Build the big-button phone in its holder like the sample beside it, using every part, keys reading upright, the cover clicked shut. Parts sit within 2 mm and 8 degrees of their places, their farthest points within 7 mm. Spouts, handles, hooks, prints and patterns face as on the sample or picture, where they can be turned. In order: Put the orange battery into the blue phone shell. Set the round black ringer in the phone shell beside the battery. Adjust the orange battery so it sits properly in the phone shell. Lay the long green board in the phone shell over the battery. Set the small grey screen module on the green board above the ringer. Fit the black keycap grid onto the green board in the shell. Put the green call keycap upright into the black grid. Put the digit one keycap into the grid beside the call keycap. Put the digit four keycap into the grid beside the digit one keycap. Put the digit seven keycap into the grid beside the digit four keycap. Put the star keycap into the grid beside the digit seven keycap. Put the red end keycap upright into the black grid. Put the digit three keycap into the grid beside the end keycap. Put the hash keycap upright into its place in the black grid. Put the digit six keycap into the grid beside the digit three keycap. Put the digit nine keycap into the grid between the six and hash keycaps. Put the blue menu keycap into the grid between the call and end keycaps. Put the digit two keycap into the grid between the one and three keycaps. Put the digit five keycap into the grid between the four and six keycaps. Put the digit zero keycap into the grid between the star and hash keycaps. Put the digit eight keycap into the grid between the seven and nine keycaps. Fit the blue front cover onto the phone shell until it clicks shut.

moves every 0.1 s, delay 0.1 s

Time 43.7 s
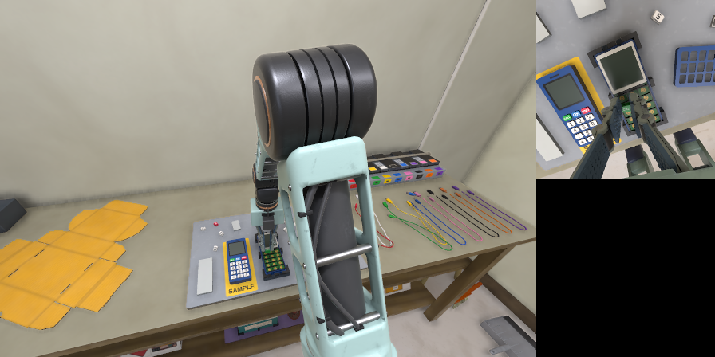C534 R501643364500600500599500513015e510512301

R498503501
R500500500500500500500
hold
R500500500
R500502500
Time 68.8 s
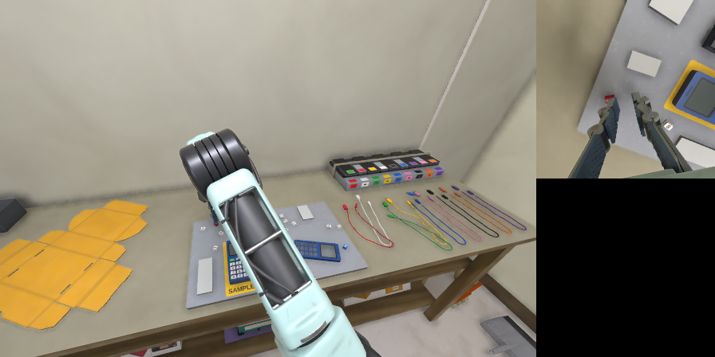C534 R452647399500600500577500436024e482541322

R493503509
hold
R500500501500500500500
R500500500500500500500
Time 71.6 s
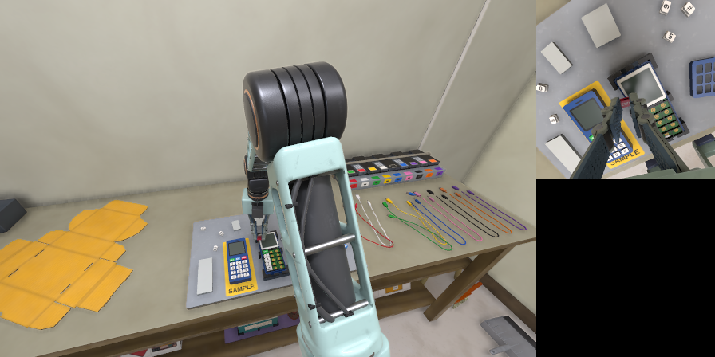C534 R498641373499600501600501500015e507516307

R533508481500485499500
R519507489500491499500
R509504495499496499500
hold
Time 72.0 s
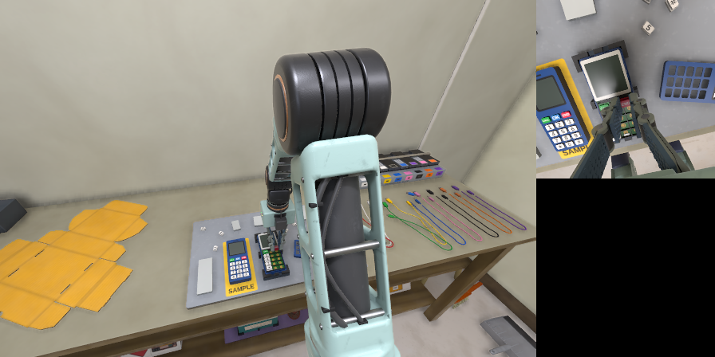C534 R509644366500600501598500519015e515512304

R500500500500500500500
hold
hold
R500502500
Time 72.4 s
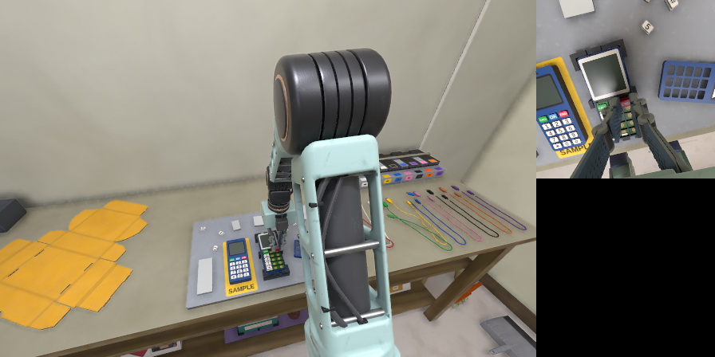C534 R510645365500600501598500520015e515513304

R500504500
R500505500
R500504500
hold
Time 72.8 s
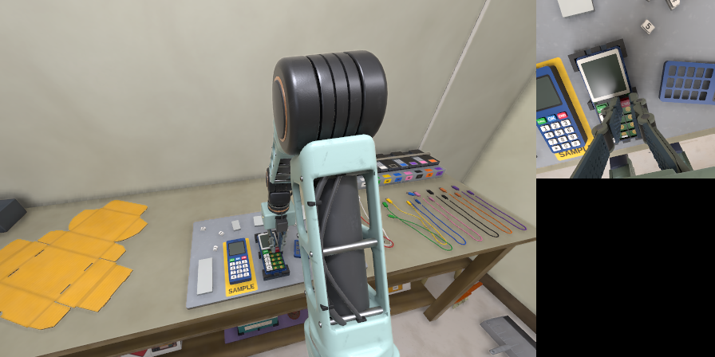C534 R510646365500600501598500520015e515513305

R500501500500500500510
R500500500500500500505
hold
hold
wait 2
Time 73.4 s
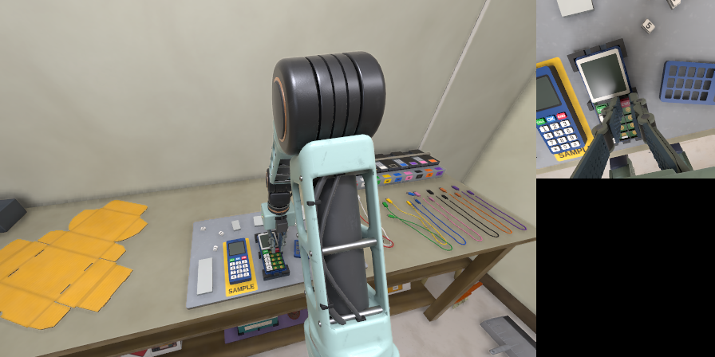C534 R510647365500600501598500520015e515513305

hold
hold
R500499500
R500494500
R502488501
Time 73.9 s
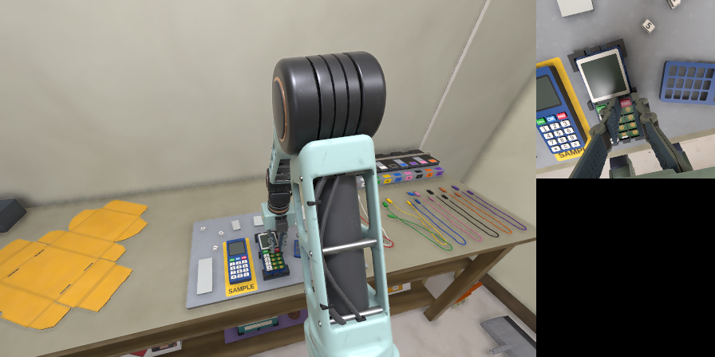C534 R510646365500600501598500520020e515513305

R511487506500502500500
R521490514500504500505
R535493522500507500500
R547496528500509500500
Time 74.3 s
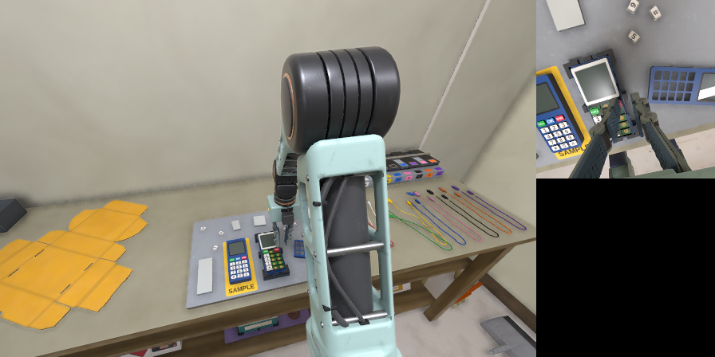C534 R517641369500600501599500516024e517512304

R553500531500510500500
R554503532500511500500
R554507532500511500500
R553511532501511499500
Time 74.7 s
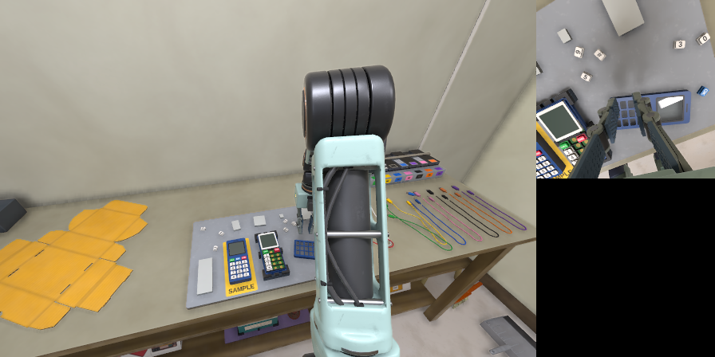C534 R540641382500600500600500500025e523517313

R552514531501510499500e515525531
R548515529501509499500
R535512520501507500500
R521509512501504500500
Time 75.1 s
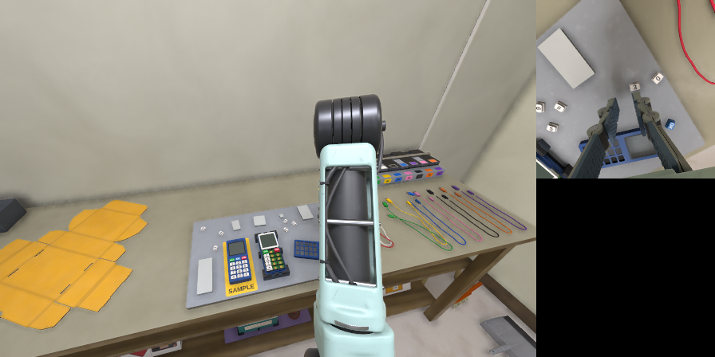C534 R562647394500600500599500486025e531528326

R508504506501502499500
R502501502
hold
hold
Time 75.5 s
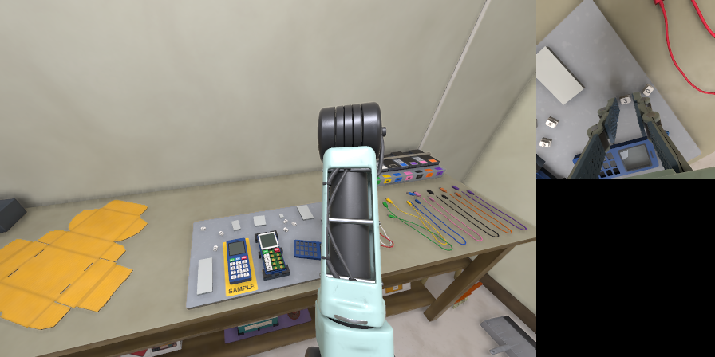C534 R566649397500600501598500483025e534531330

R499504500
R499508500
R499509499
R500507499
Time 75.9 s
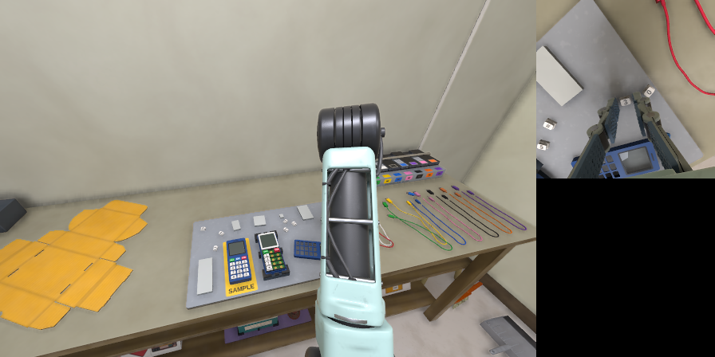C534 R565651397501600501599500483025e534532330

R500504500
R500501500500500500486
hold
hold
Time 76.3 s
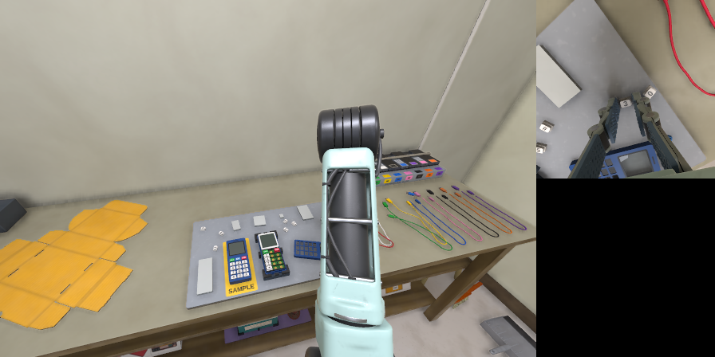C534 R565652396500600501599500483024e534533331

R500500500
R498498499
R490488494500498500500
R479477486500495500500
